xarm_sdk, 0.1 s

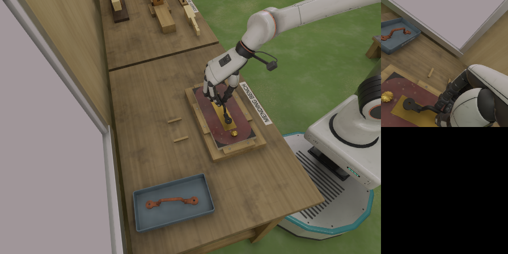R 431 -354 118, -1 0 -100, 92 -39 -1, 4, tips 20 52 177, 33 77 179, 9 79 178, -15 61 80, -31 59 73. Base. Camera 808 81 754, -27 -51 -81, -82 56 -8
arm.set_servo_cartesian([431.2, -354.3, 118.0, -179.4, 0.5, 67.1])
arm.set_gripper_position(28)
arm.move_thumb(20.5, 52.1, 177.0)
arm.move_index(33.4, 76.6, 178.8)
arm.move_middle(8.7, 79.1, 177.9)
arm.move_ring(-14.7, 60.6, 79.6)
arm.move_little(-31.2, 59.2, 72.6)
base.move(0.0, 0.0, 0.0)

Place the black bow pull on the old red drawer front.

arm.set_servo_cartesian([430.5, -353.2, 116.0, -179.4, 0.5, 67.3])
arm.set_gripper_position(0)
arm.move_thumb(23.9, 73.1, 169.9)
arm.move_index(30.7, 64.4, 174.1)
arm.move_middle(8.2, 71.1, 174.0)
arm.move_ring(-15.1, 61.1, 79.2)
arm.move_little(-30.3, 58.8, 72.9)
base.move(-0.1, 0.2, 0.0)
